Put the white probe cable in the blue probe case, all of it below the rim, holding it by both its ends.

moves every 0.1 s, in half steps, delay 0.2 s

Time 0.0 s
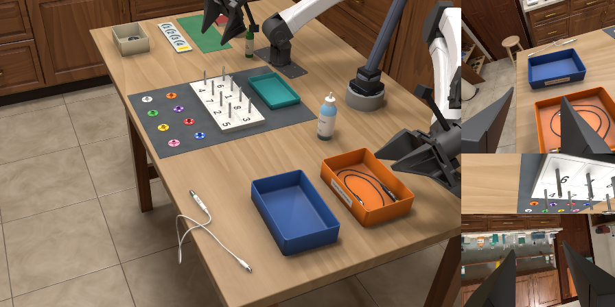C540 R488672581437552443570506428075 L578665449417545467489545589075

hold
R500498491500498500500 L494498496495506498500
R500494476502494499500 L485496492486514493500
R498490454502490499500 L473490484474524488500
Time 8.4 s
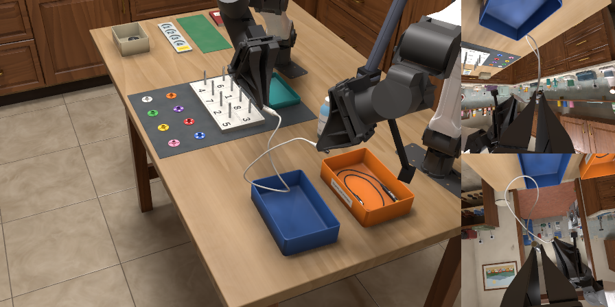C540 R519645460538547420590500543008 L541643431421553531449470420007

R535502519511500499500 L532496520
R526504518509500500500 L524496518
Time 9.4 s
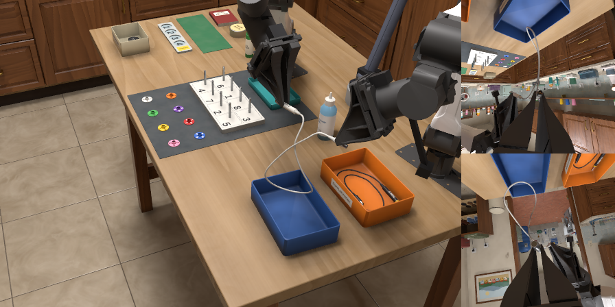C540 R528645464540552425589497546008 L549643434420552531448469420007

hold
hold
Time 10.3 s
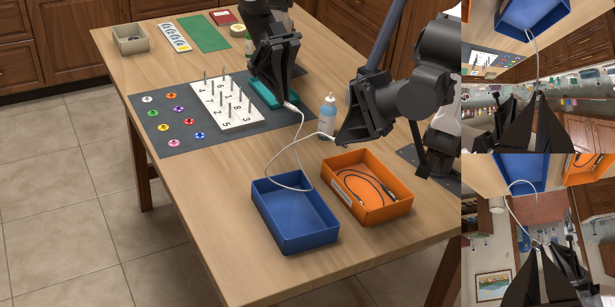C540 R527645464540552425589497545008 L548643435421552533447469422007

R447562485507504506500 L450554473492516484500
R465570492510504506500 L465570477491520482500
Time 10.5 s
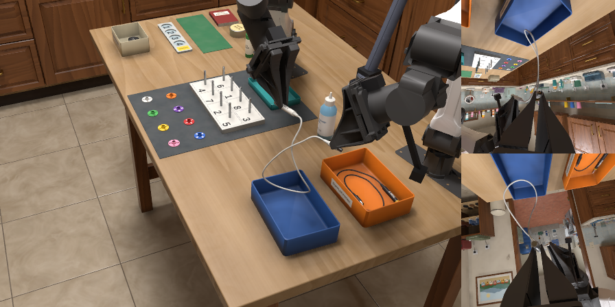C540 R525650464539555426590496544008 L545647434425556535442470425007

R501580506515500508500 L490586489490524478500
R537590518522498509500 L518596500486528476500
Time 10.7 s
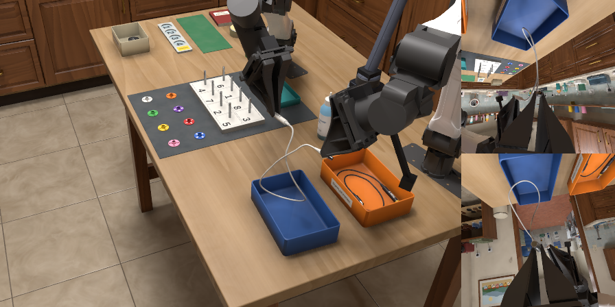C540 R521654463537557427590496543008 L541651432428559538438471427007

R561582522523496511500 L533598509484532475500
R570570518522496514500 L539594508481536474500
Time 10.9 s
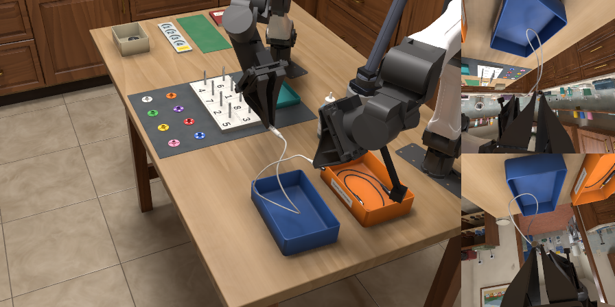C540 R522660464537561430590494543008 L540656431432562540434472430007

R566566518522496514500 L538592506478538473500
R552576511522498514500 L530594503482538471500
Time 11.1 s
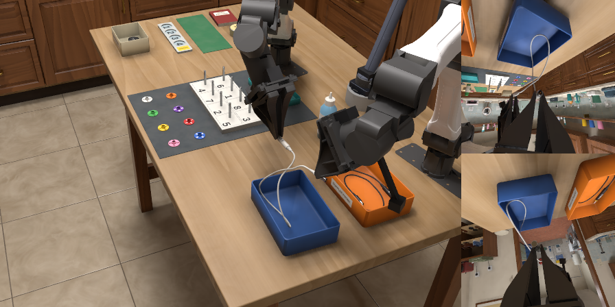C540 R528667467538567436589492544008 L542663432438566542428475435007

R537590504523500511500 L519598502485536469500
R520596477 L504592503492530473500
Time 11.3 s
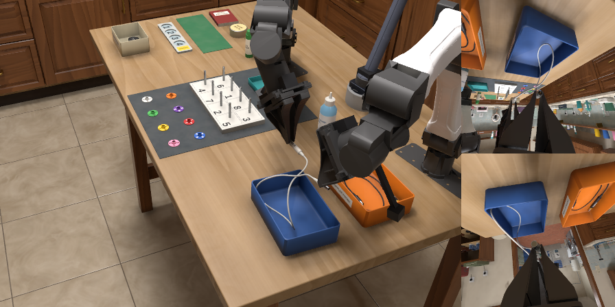C540 R535672468537571440588493546008 L545671433448573545420478444007

R507584450512504506500 L492580506499524478500
R501566437502506504500 L482564517502520486500
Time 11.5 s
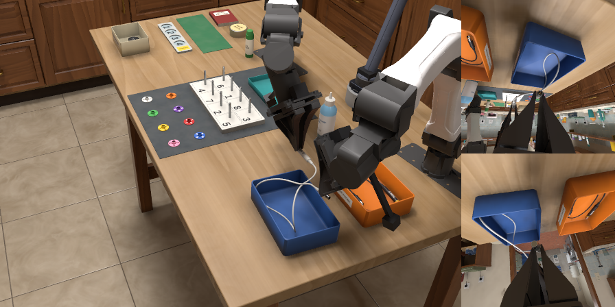C540 R537678468536574444588492547008 L545676434455576547416482449007

R503556445497506504500 L479554530505516491500
R503554468 L483554530506514495500
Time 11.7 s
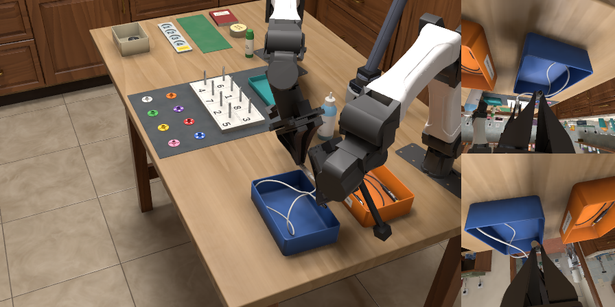C540 R538685461535575444588493546008 L544683435464578550411488455007

R504560480503504501500 L488556521
R502556486503502501500 L493556508
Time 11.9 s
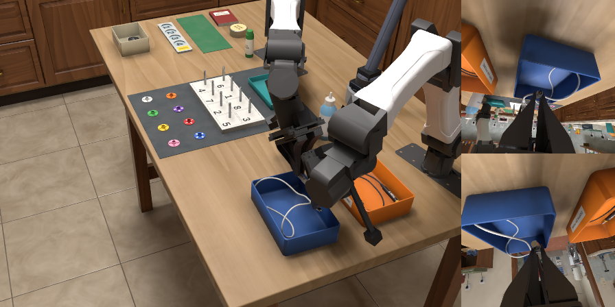C540 R538687459534575444589494545008 L543686437466578553410490458007

R500554491504502500500 L494550501499504503500
R498546492503500501500 L493542494
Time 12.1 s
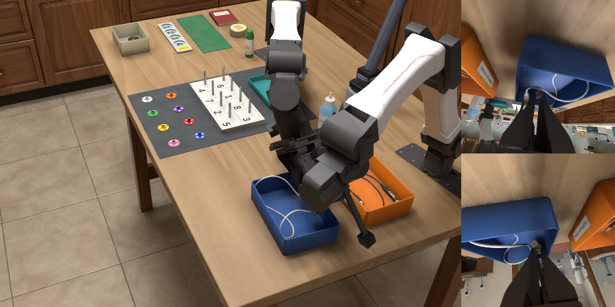C540 R539693458534577445589493545008 L543691440470578555409493460007

R499540494503500501500 L492536493498504505500
R499530494 L493530494
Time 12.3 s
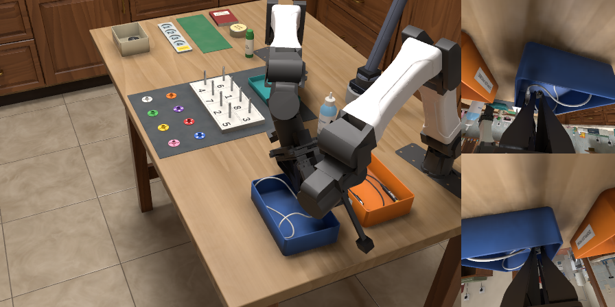C540 R539697458534577446589492545008 L543695440470577556409494460007

R499526494 L493524494
L494516496
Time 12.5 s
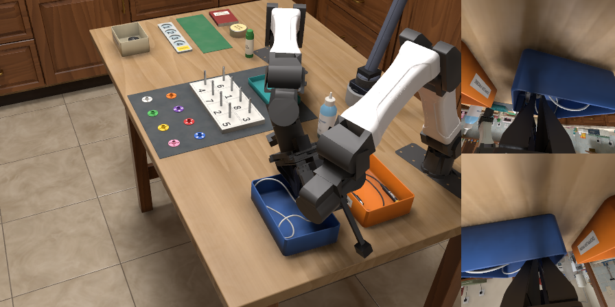C540 R539699458534578447589492545008 L543697439470577556409493460007

hold
R497506495498500501500 L495506498
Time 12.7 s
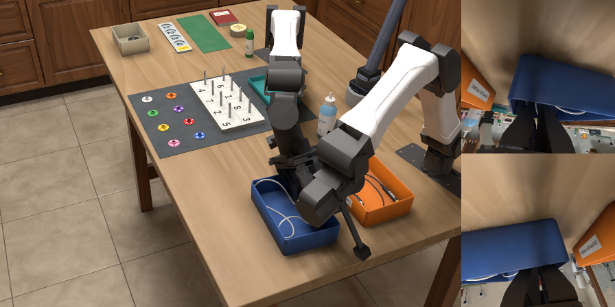C540 R539700458534578448589491545008 L543698439470577556408493461007

hold
hold
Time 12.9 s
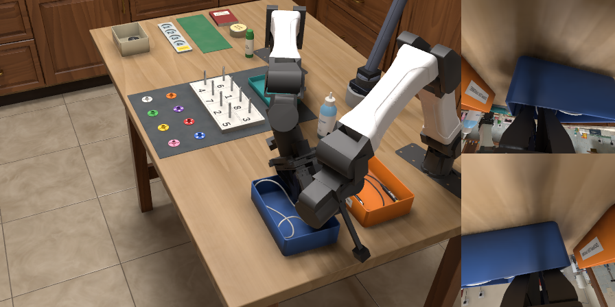C540 R539701457534578447589492545008 L542699439470578555408492461007

L496500495499496503500
L495496494498488501500
L490490489498480501500
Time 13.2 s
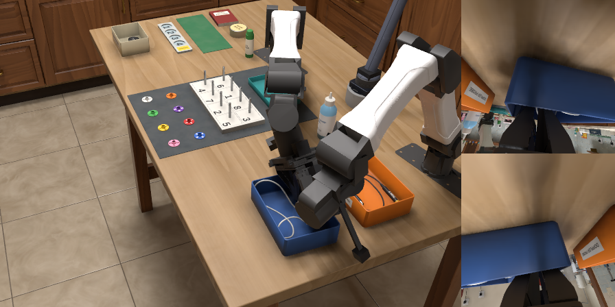C540 R539701457534578447589492545008 L542699439470578555408492461007

L488484484496470500500
L486484480495460498500
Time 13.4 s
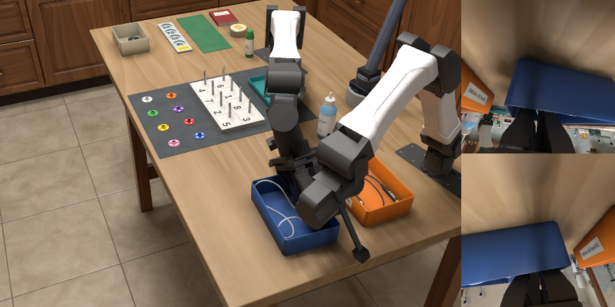C540 R539701457534578447589492545008 L542699439468578554409492459007

L486484480495452498500
L486488480495444498500
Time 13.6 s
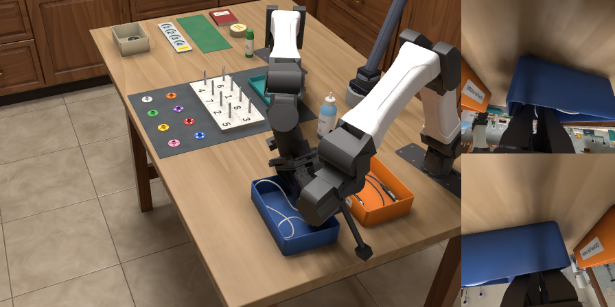C540 R539701457534578447589492545008 L542698438466578552411492455007

L487490477495440498500
L487492477496438500500
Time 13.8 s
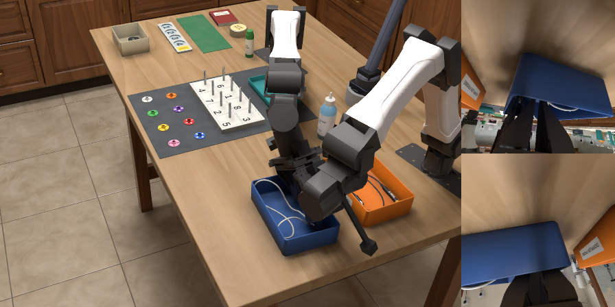C540 R539701457534578447589492545008 L542696438462579548416492446007

L486492476496436500500
L484494476496436500500
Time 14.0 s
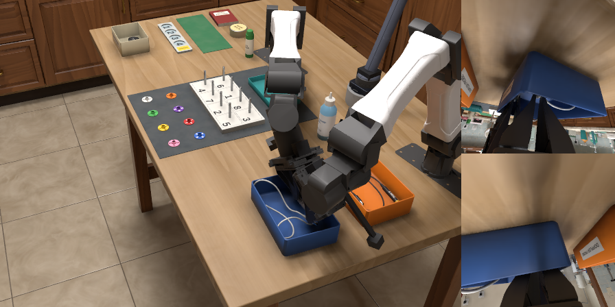C540 R539701457534578447589492545008 L542696437457579542423492436007

L484494476496434500500
L487498477496434495500
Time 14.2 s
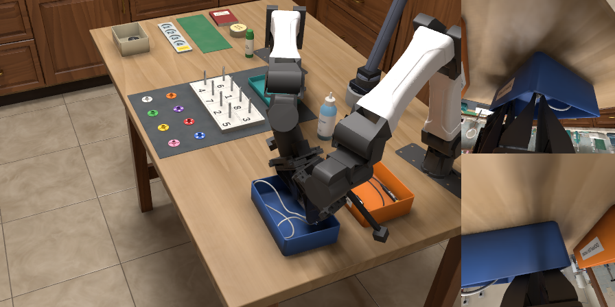C540 R539701457534578447589492545008 L541696437452580536433492427007

L490500478494434492500
L491502480495436489500
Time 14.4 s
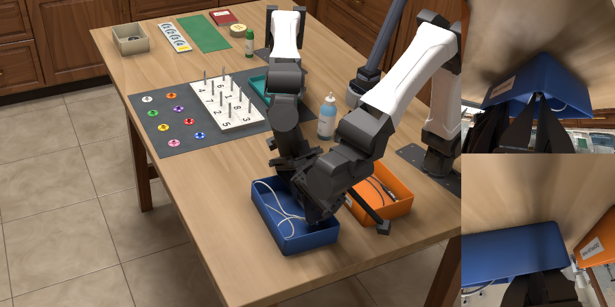C540 R539701457534578447589492545008 L541695436448580529443493418007

L493504481494436487500
L498506481491438486500
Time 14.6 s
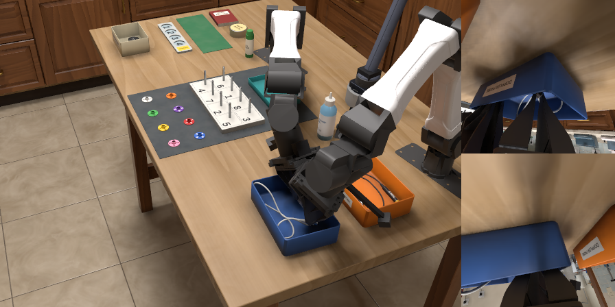C540 R539701457534578447589492545008 L541696436446582522454493411007

L500508482491442485500
L502510481489448485500
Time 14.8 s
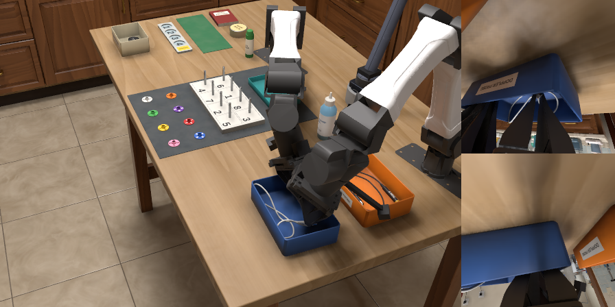C540 R539701457534578447589492545008 L540696436447584512469494405007

L503510483490456487500
L504510485489464490500
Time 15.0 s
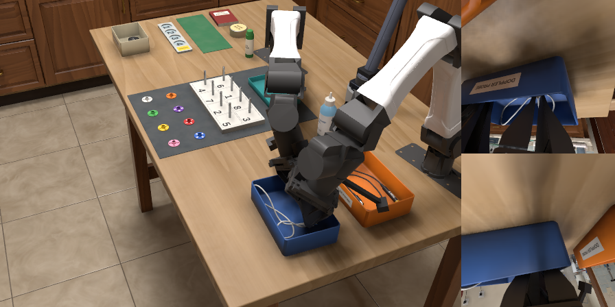C540 R539701457534578447589491545008 L540697436450586505479494402007

L505510487491470491500
L504508489492478493500
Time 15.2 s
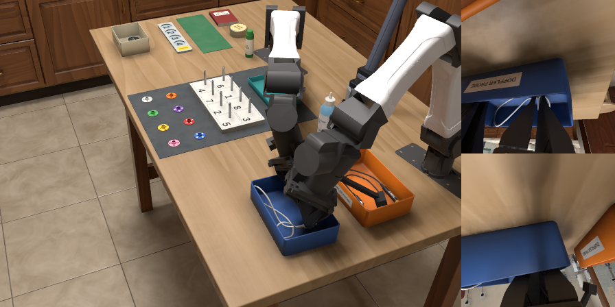C540 R539701457534578447589491544008 L540698435451587501486493401007

hold
hold
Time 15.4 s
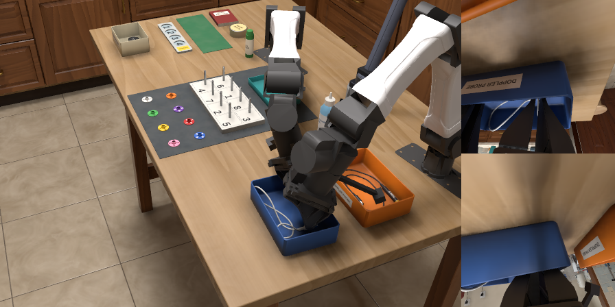C540 R539701457534578447589491544008 L541698435454588495492491401007

hold
R501492497498502501500 L500502496498502501500
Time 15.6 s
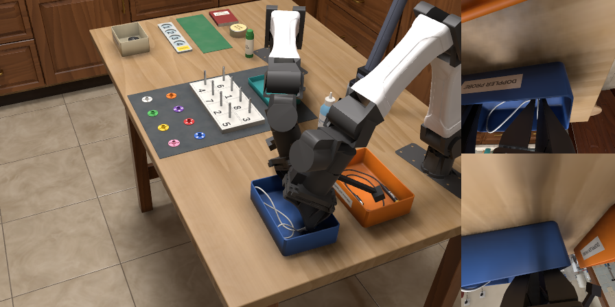C540 R539701457534578447589491544008 L541698434454589494494490401007

R498476496496504502500 L501500497500508500500
R499456498494510501500 L500500500501518502500
R497436499492514502500 L502498504501528502500
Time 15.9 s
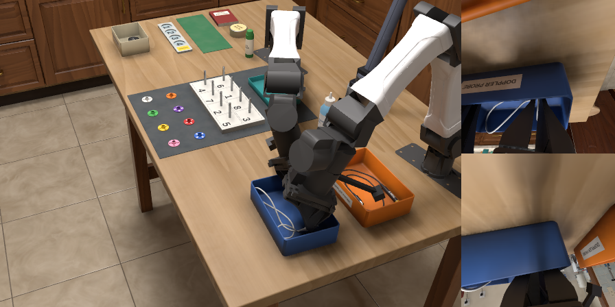C540 R539701457534578447589491544008 L541699434455589493495490401007

R493418499489520501500 L503498507503540501500
R488406494485522501500 L505498511505548502500
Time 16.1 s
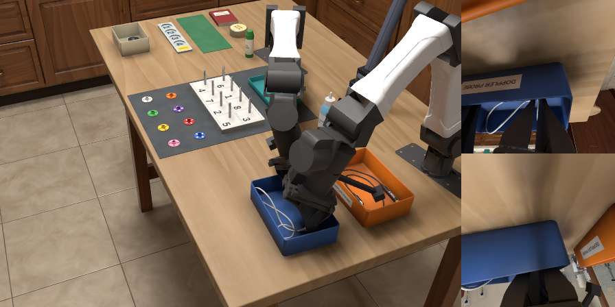C540 R539699457534578446589492544008 L541698434454589493494489401007

R483398497484526499500 L507498514505556502500
R482398500484528499500 L509498518507560501500
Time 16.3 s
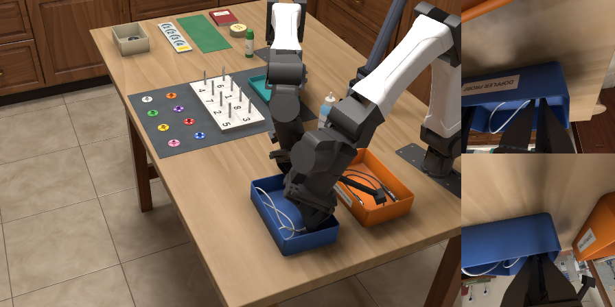C540 R538693458531577444591492540008 L541698433453588497486489402007

R480406505486526498500 L509498518506564499500
R479416508487522500500 L509498518504566500500
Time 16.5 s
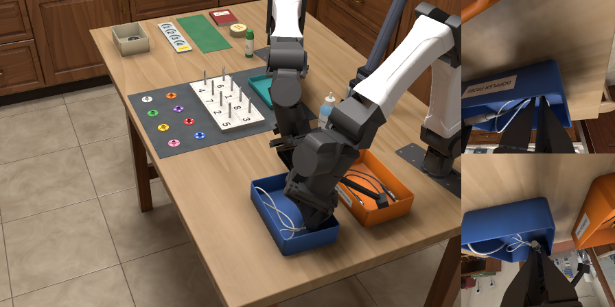C540 R538688459529575441593493537008 L541698433453588502478490403007

R476426514 L513500518504568498500
R471432518491510500500 L517500518503568496500
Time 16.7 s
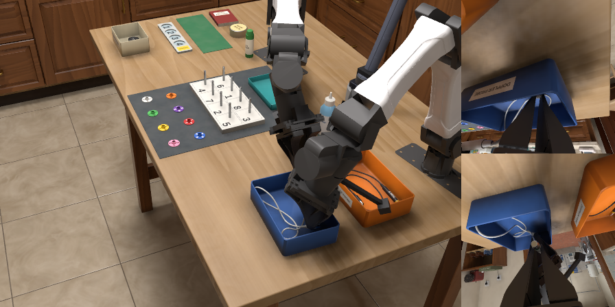C540 R537681459526573437595494532008 L542697434453588508466491407007

R468436522493508499500 L519500517503568496500
R468446526 L519500517503568496500
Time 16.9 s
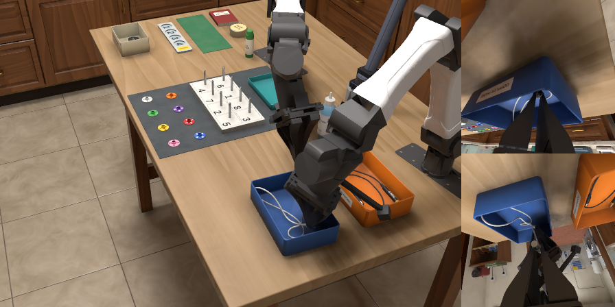C540 R535676461523572435596495528008 L542697434455588515453491412007

R475462523499506498500 L521500517503568496500
R476480514501508502500 L523502516502566495500
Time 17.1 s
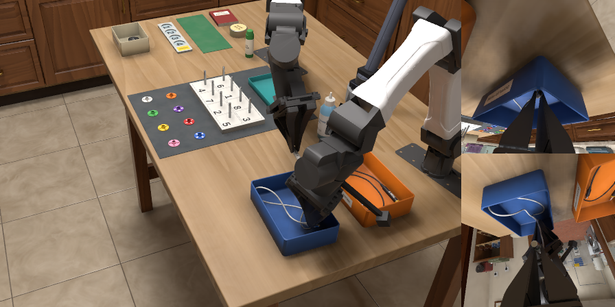C540 R533671462522570432596495526008 L542697434457588521441491420007

R485516496505512502500 L522502514502560495500
R498554481511514504500 L518504516503550496500
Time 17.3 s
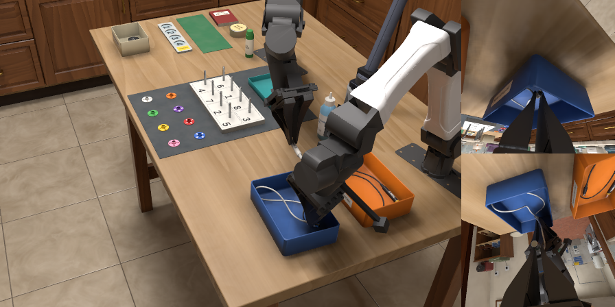C540 R531667464522570432597494526008 L543697435462588528428491431007

R509584472512516503500 L516504515503540496500
R512602470515516504500 L512506512504530498500
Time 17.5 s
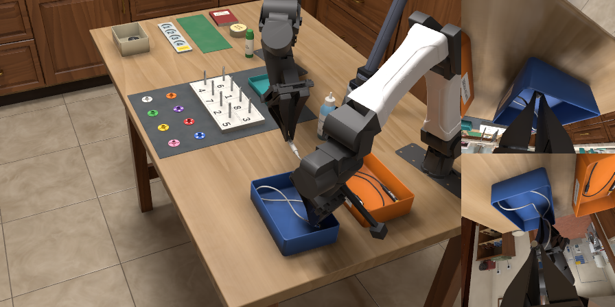C540 R530667464521570432597495524008 L544697435467589532419491442007

R515598471512516503500 L508504507502524499500
R510586469508514503500 L505504506502522499500
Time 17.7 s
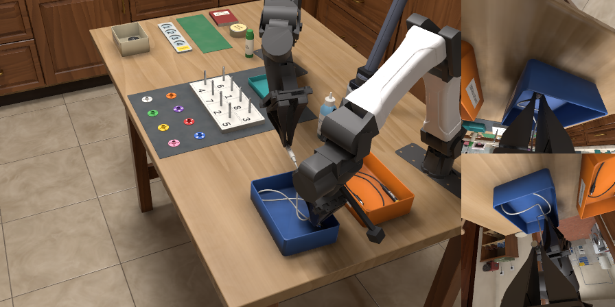C540 R531672462519572433597495522008 L544697436470589535415492448007

R506576471504514503500 L504506505500518500500
R504572476504514503500 L506506504499516498500
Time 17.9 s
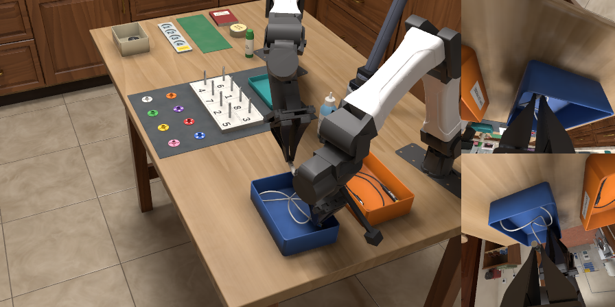C540 R533682461516576437598494518008 L545697436473589537412493453007

R501564479502514504500 L507508501499514498500
R500560482501512502500 L506508499497512499500
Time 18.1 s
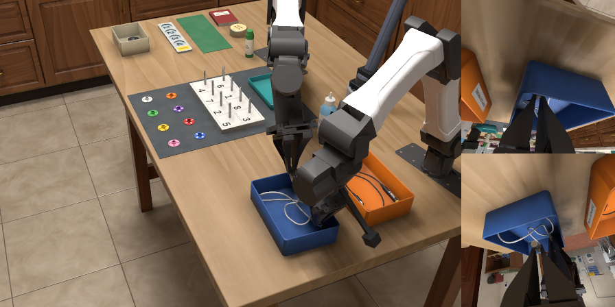C540 R534688459515578439599494516008 L545698436474589538410493457007

R499554485501512502500 L506508499
R498544486501510502500 L506508499497508499500
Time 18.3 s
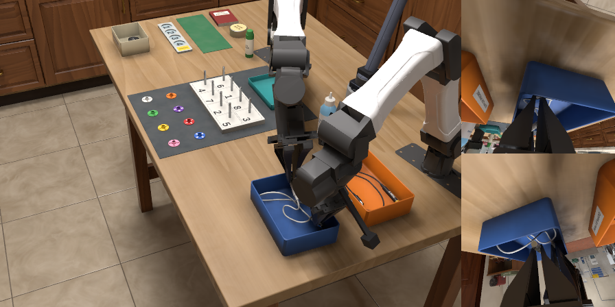C540 R534692458513578439599494514008 L545698437475589539409493459007

R498534486
R497528488 L505506497497506499500
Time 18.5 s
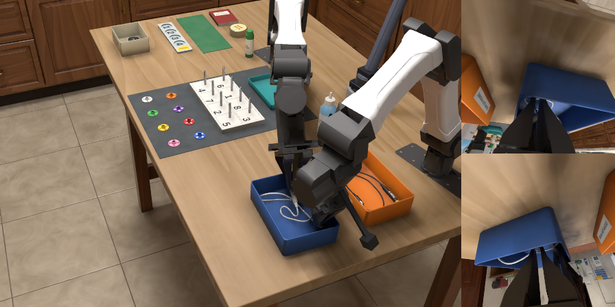C540 R534696458512579440599494512008 L546698437476589539408493461007

hold
R496514495501506502500
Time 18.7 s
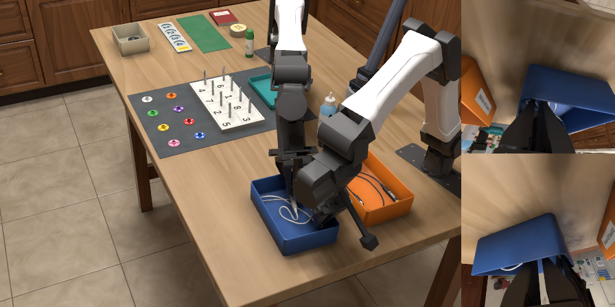C540 R535699457511579440599494510008 L546699437477589539408493462007

hold
hold
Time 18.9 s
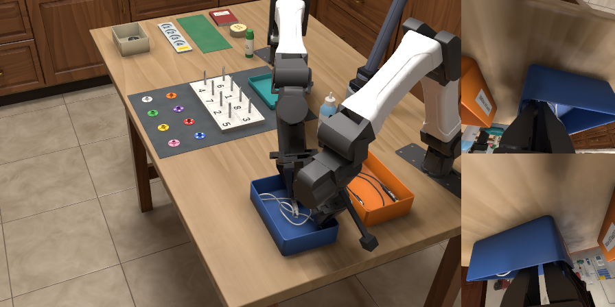C540 R535700457510579440599495510008 L546699437477589539408492463007

hold
hold
